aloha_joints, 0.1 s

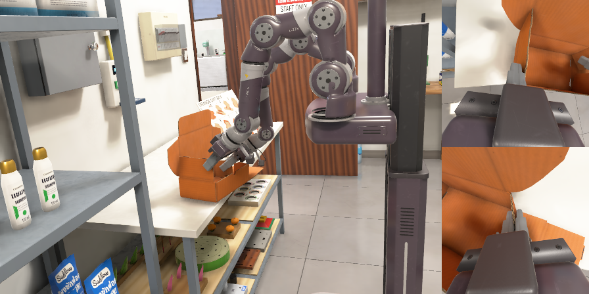R joints 1 54 50 81 -19 -59 -1, 518 -134 821, 77 27 -58, 32 -95 -1, 7. L joints -3 3 82 84 -11 -35 2, 469 143 922, 70 -15 -70, -21 -98 -1, 0. Torso joints 778. Base. Camera -28 1336 1339, 34 -90 -27, -94 -33 -9
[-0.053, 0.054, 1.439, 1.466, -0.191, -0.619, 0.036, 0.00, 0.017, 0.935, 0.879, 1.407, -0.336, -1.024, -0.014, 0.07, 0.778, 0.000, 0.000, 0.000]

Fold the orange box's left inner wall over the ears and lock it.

[-0.085, 0.074, 1.405, 1.437, -0.134, -0.551, 0.038, 0.00, 0.029, 0.961, 0.886, 1.382, -0.372, -1.060, -0.056, 0.00, 0.778, 0.000, 0.000, 0.000]
